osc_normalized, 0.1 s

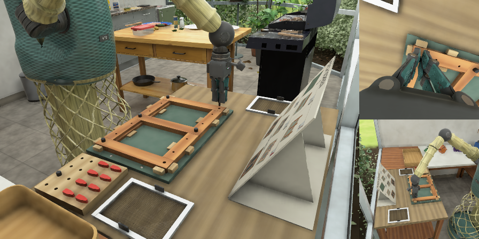R 817 -68 79, -1 0 -100, -3 -100 0, 7. Base. Camera 1162 -937 493, -46 75 -48, 87 49 -5

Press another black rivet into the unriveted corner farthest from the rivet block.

[0.000, 0.001, -0.025, 0.000, 0.000, 0.000, 0.99, 0.000, 0.000, 0.000]
